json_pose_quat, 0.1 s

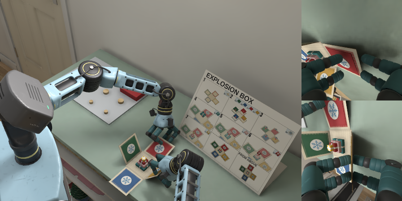R 450 35 47, -25 55 -80, 33 -73 -60, 0, tips 19 -6 108, 19 7 107, -19 7 107, -19 -6 108. L 535 173 16, -24 -40 -88, 94 14 -32, 30, tips 19 24 109, 19 -23 109, -19 -23 109, -19 25 110. Base. Camera 119 -651 1121, 30 67 -68, 92 -40 0
{"right": {"position": [0.450, 0.035, 0.047], "rotation": [0.309, -0.927, -0.201, 0.068], "gripper": 0.000, "thumb": [0.019, -0.006, 0.108], "index": [0.019, 0.007, 0.107], "middle": [-0.019, 0.007, 0.107], "ring": [-0.019, -0.006, 0.108]}, "left": {"position": [0.535, 0.173, 0.016], "rotation": [0.034, 0.610, 0.755, -0.238], "gripper": 0.030, "thumb": [0.019, 0.024, 0.109], "index": [0.019, -0.023, 0.109], "middle": [-0.019, -0.023, 0.109], "ring": [-0.019, 0.025, 0.110]}, "base": [0.000, 0.000, 0.000]}

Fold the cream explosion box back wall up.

{"right": {"position": [0.451, 0.036, 0.047], "rotation": [0.309, -0.927, -0.200, 0.068], "thumb": [0.019, 0.002, 0.102], "index": [0.019, -0.004, 0.098], "middle": [-0.019, -0.004, 0.099], "ring": [-0.019, 0.005, 0.099]}, "left": {"position": [0.531, 0.168, 0.019], "rotation": [0.064, 0.551, 0.786, -0.273], "middle": [-0.019, -0.023, 0.108], "ring": [-0.019, 0.021, 0.108]}}
